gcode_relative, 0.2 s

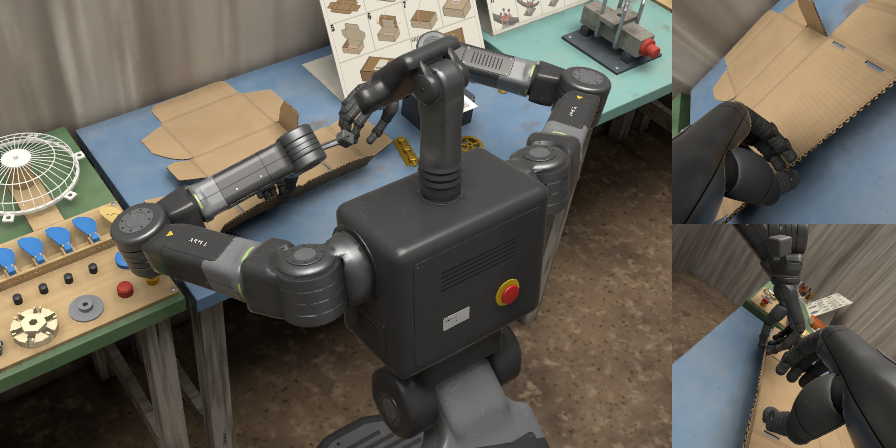R 460 -151 110, -3 47 -88, -5 88 47, 36, tips 15 21 124, 21 73 125, 4 72 125, -12 73 122, -28 75 109. L 453 41 51, 0 0 -100, -100 6 0, 5, tips 15 -37 124, 21 -57 126, 4 -55 126, -13 -52 122, -28 -53 110. Base. Camera -655 684 1211, 59 -41 -69, -55 -84 3

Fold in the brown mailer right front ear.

T2 G91 G1 X0.0 Y0.0 Z0.0 A0.0 B0.0 C0.0 S0.0
T2 M100 (thumb) 3.2 -24.3 -12.9
T2 M100 (index) -1.0 13.2 -6.4
T2 M100 (middle) 0.8 6.2 -3.4
